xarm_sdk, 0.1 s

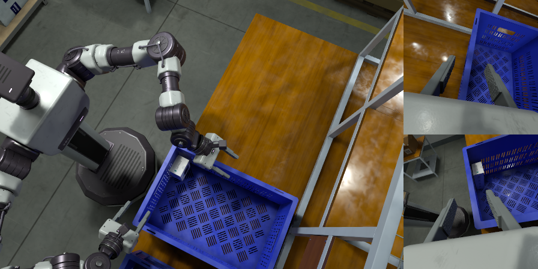R 506 -144 246, -2 82 -57, 100 2 0, 64. L 722 124 244, 78 2 -63, 2 -100 0, 64. Camera 726 -101 1264, -14 27 -95, 89 45 0
right.set_servo_cartesian([506.3, -144.0, 246.0, 179.9, -55.0, 91.3])
right.set_gripper_position(523)
left.set_servo_cartesian([721.6, 123.9, 244.1, -179.8, -50.8, 0.9])
left.set_gripper_position(523)

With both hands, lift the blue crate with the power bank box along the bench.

right.set_servo_cartesian([506.4, -142.2, 239.1, 180.0, -55.0, 91.3])
left.set_servo_cartesian([724.0, 123.9, 237.3, -179.8, -50.9, 0.8])
